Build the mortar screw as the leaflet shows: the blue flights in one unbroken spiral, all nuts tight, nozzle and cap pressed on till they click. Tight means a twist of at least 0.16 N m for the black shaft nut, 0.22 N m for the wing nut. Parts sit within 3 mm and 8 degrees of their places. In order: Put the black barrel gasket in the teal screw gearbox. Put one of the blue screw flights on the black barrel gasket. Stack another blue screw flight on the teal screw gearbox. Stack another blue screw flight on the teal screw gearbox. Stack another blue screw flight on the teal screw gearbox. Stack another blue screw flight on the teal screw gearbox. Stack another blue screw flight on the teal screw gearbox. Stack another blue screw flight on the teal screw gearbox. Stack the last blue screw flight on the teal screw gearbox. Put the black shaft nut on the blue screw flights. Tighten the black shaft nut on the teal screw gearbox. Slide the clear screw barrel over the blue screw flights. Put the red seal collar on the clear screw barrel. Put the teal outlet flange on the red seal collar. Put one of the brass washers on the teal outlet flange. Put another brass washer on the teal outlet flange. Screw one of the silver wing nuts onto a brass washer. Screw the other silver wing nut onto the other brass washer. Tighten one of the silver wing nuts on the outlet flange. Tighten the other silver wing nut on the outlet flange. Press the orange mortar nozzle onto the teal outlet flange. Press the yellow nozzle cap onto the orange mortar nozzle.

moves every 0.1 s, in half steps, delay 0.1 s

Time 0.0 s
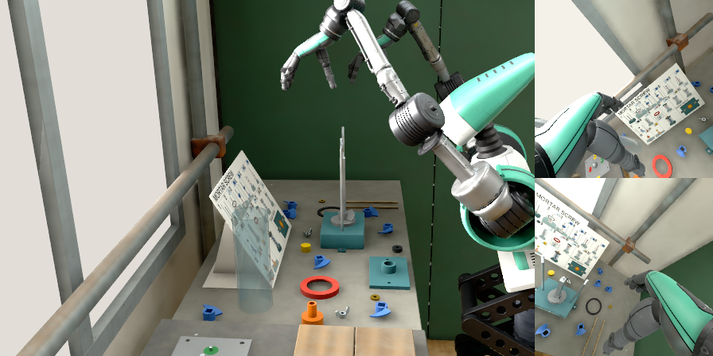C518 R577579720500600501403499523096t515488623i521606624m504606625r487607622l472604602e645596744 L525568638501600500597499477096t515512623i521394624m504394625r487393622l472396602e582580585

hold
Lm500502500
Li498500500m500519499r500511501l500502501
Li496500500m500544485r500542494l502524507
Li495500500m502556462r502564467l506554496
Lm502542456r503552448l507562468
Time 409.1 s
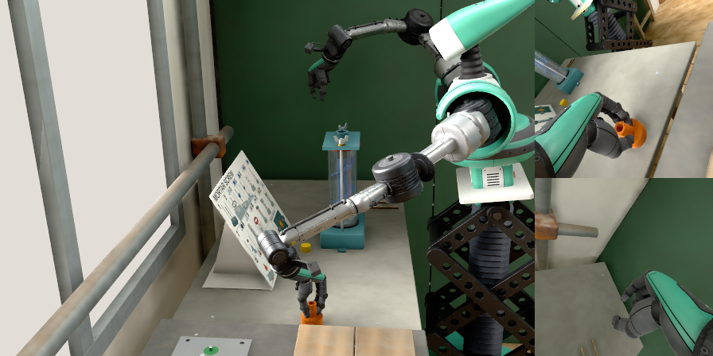C518 R536596753497600500450498587016t515525625i515569625m506544574r490540566l479539559e621547779 L521688566501600499431500428013t514469624i524442626m506440625r491460563l479460556e571613580

Li498508497l500500498
Lr499500497l500500498
hold
L500488502500498500500r500499497l500499498
L500468502
L502442508500496500500
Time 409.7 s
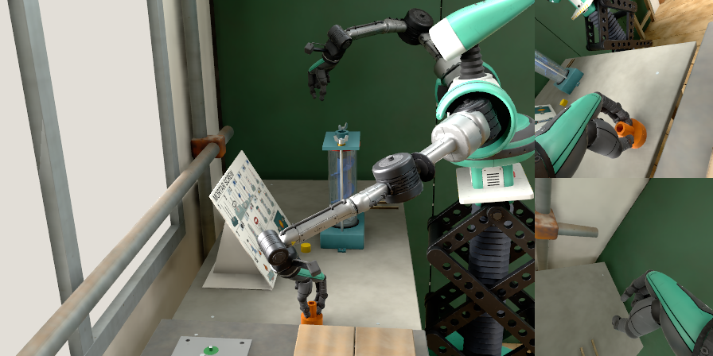C518 R536596753497600500450499587016t515525625i515569625m506544574r490540566l479539559e621547779 L521688566501600499431500427013t514469624i524442625m506440625r490460559l479460553e572612580

L505418519500492500500t503485496r499499499l500499498e543450445
L510398533502486501500
L515386546502480500500t503483495i498510497m499508497r499499499
L515382554502478500500t503481494i498511496m499509496r500499499
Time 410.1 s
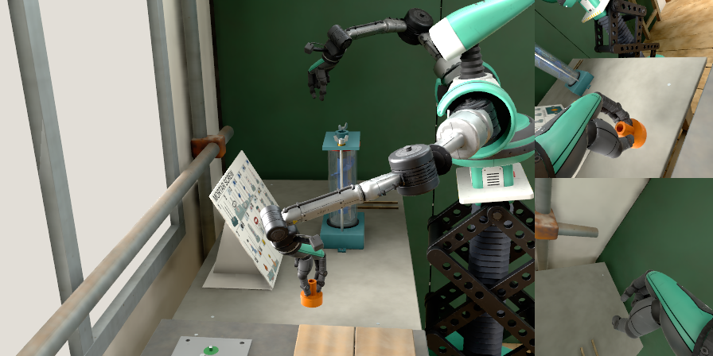C518 R536596753497600500450499587016t515525625i515569625m506544574r490540566l479539559e621547779 L522670571501600499437500423013t515469624i524442625m506440625r490459557l478459551e583601566

L514382560502476500500t503479493i497512496r500498499
L514382562502474500500
L515384566502472500500
L516386570502472500500i498512495
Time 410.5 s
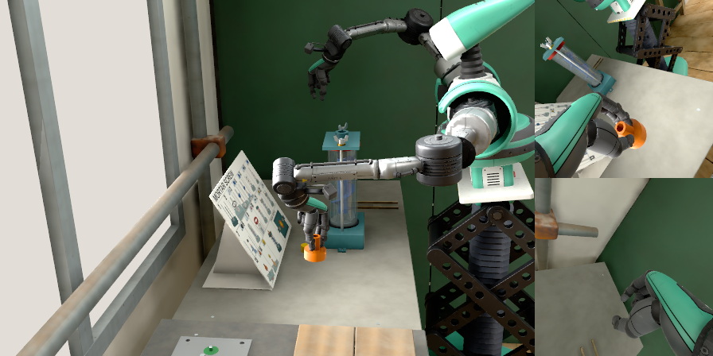C518 R536596753497600500450499587016t515525625i515569625m506544574r490540566l479539559e621547779 L525649581501600499449499414013t515469624i524442626m506440625r490457556l478458551e590596560

L517388572502472500500
L516392576501472498500
L517396580501472498500
L518404588502472500500
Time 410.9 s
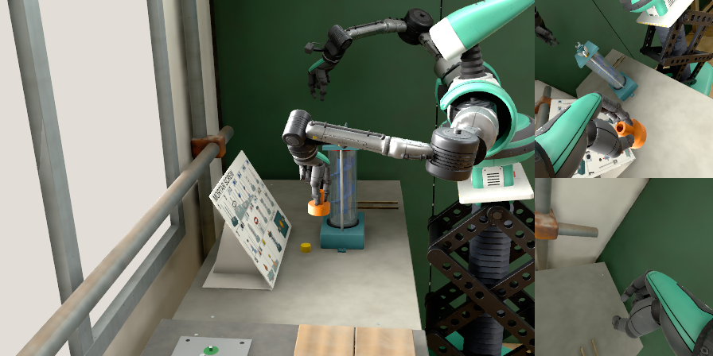C518 R536596753497600500450498587016t515525625i515569625m506544574r490540566l479539559e621547779 L529623598501600499469499405012t515469624i524443625m506440625r490457556l478458551e595592558

L520410594502470500500
L522420602502470500500e489486505
L521432610502468500500e481482508
L523446618502468500500e478486511
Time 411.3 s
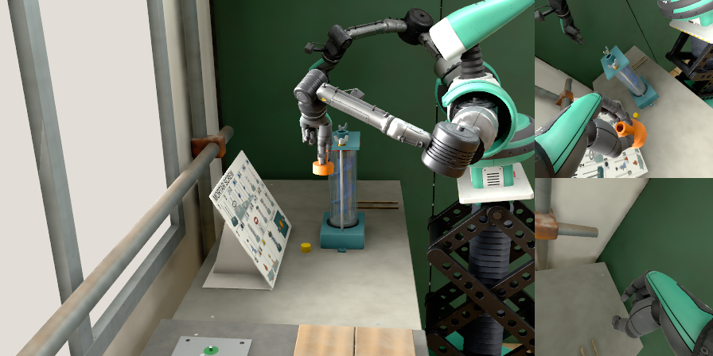C518 R536596753497600500450498587016t515525625i515569625m506544574r490540566l479539559e621547779 L532607615501600499487499401012t515469624i524443625m506440625r490457556l478458551e594590558

L524458622502466500500e471484515
L525470626502466500500
L525476628502464501500
L528482629500462502500
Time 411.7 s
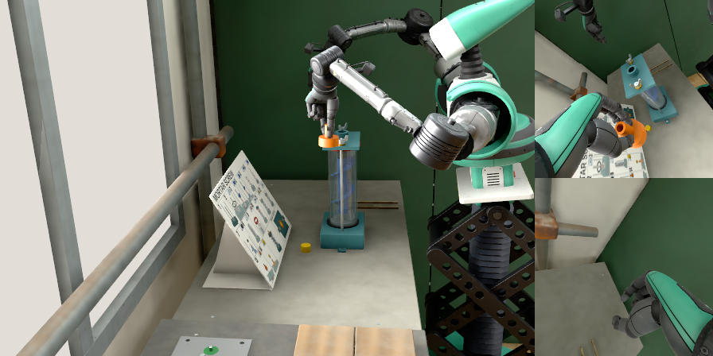C518 R536596753497600500450498587016t515525625i515569625m506544574r490540566l479539559e621547779 L538598643502600499513499401012t515469624i524443625m506440625r490457556l478458551e585586564

L530484629500460502500
L532490628502460500500
L531494626502458500500e442462567
L529502615502462500500e448460567
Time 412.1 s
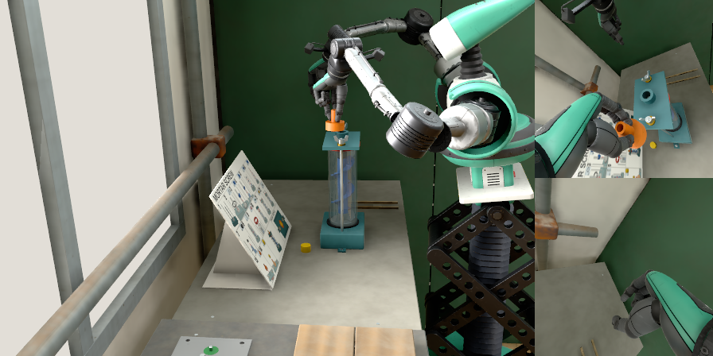C518 R536596753497600500450498587016t515525625i515569625m506544574r490540566l479539559e621547779 L545595669502600499540498409012t515469624i524443625m506440625r490457556l478458551e573580576

L526512597502468501500e459464563
L518520570500476502500
L509528541500484502500
L505524519t503482494m500507497
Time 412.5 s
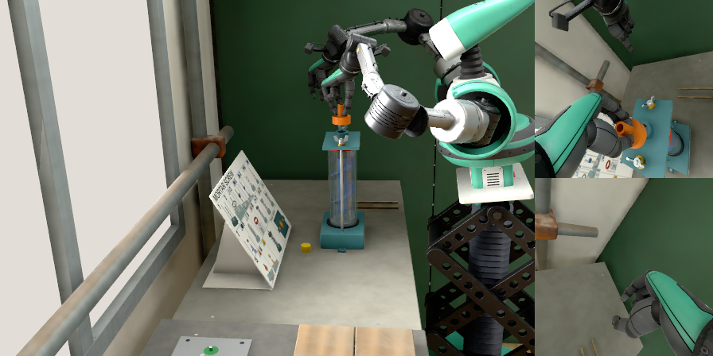C518 R536596753497600500450498587016t515525625i515569625m506544574r490540566l479539559e621547779 L550597686501600499557499418012t515469624i524443625m506440625r490457556l478458551e567574585

L501514506502496500500t503486496i498509497m500505498
hold
hold
hold
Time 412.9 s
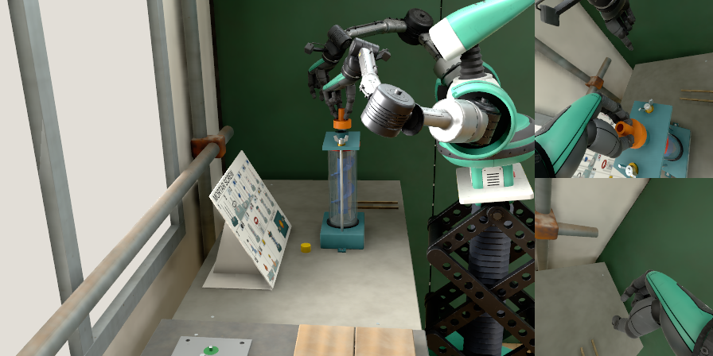C518 R536596753497600500450498587016t515525625i515569625m506544574r490540566l479539559e621547779 L550600688501600500561499421013t515469624i524442626m506440625r490457556l478458551e566575587

L500502500
L500506500
L499510502498500500500
L499510502
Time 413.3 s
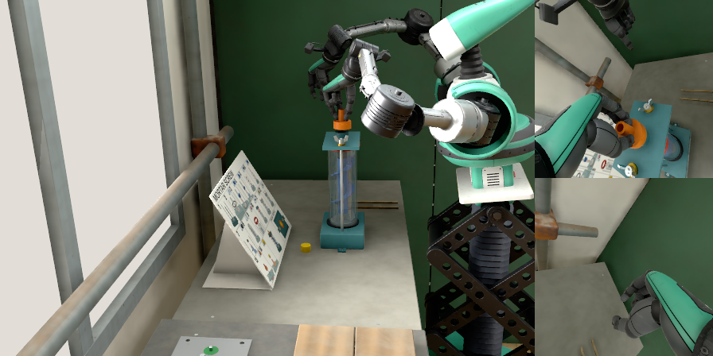C518 R536596753497600500450499587016t515525625i515569625m506544574r490540566l479539559e621547779 L550601688501600500561499421013t515469624i524442626m506440625r490457556l478458551e566575587

L499510502i497510496
L500510500
L502508500
L502508500
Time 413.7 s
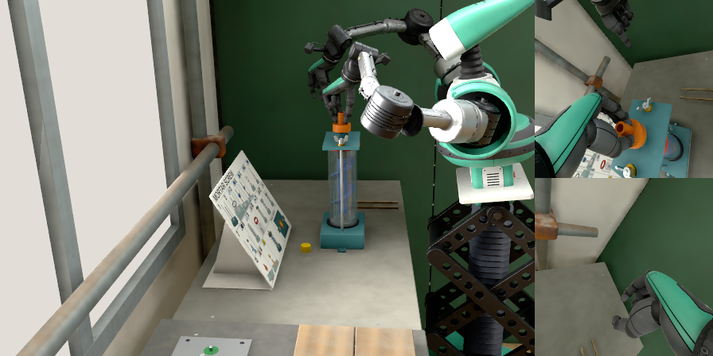C518 R536596753497600500450499587016t515525625i515569625m506544574r490540566l479539559e621547779 L550603689501600499561499421013t515470624i523442626m506440625r490457556l478458551e566576587

L500508500
L500508500
L500506500t502484495i499511496
hold
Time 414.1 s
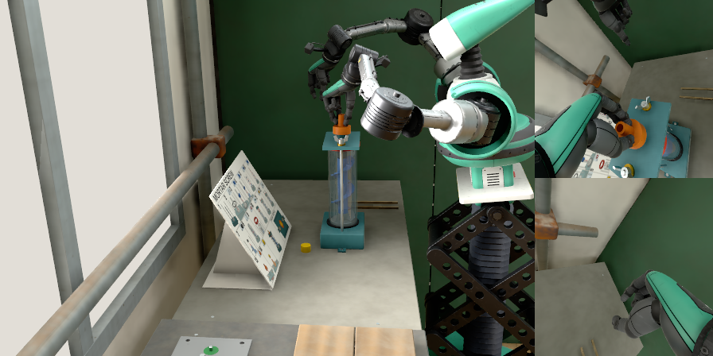C518 R536596753497600500450498587016t515525625i515569625m506544574r490540566l479539559e621547779 L550605689501600499561499421013t515470624i523442626m506440625r490457556l478458551e566576587

Lt502483495
L500502500t502481494i497512495m500507497
Lt503479493i497513495m500508497
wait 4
L500508500
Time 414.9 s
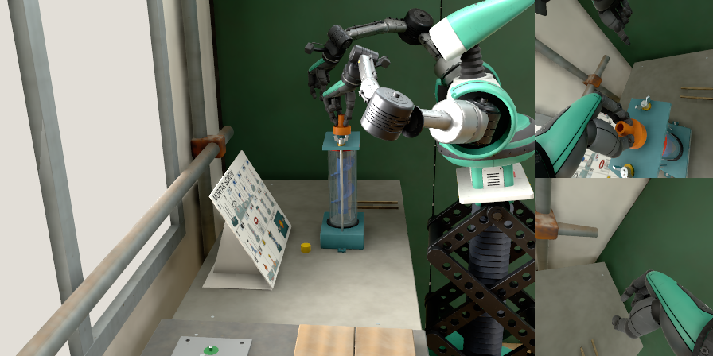C518 R536596753497600500450498587016t515525625i515569625m506544574r490540566l479539559e621547779 L550605689501600499561499421012t516469624i525443625m506441625r490457556l478458551e566577587

L500516500
L500520500
L500522500
L500526500
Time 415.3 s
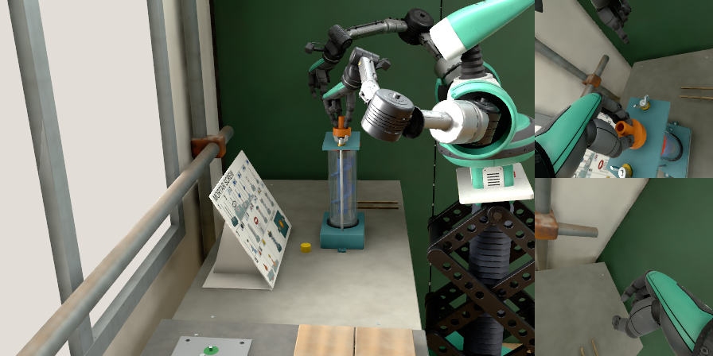C518 R536596753497600500450498587016t515525625i515569625m506544574r490540566l479539559e621547779 L550607689500600499561499421012t515469624i525443625m506441625r490457556l478458551e566577586

L500530500
Lt502478492i497510496m500508496
hold
hold
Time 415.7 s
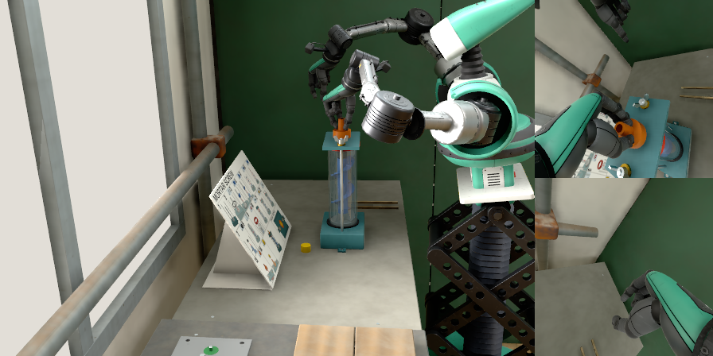C518 R536596753497600500450498587016t515525625i515569625m506544574r490540566l479539559e621547779 L550608688500600500561500421012t515469624i524444625m506441625r490457556l478458551e566578586

L500514500
L500506500
L500500500
L500494500
L500492502
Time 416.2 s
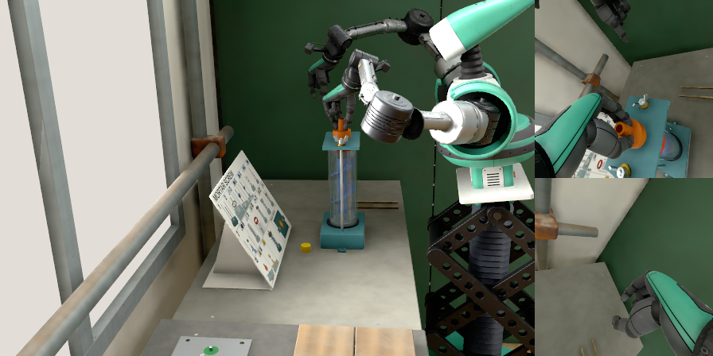C518 R536596753497600500450499587016t515525625i515569625m506544574r490540566l479539559e621547779 L550608688501600499561499421012t515470624i524443625m507441624r490457556l478458551e566578586

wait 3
Lt502483495i498508497m499506497
L500496500t501494499i499503499m500502499
Lt500501500i500499500m500499500
L500494500t500501500i500499500
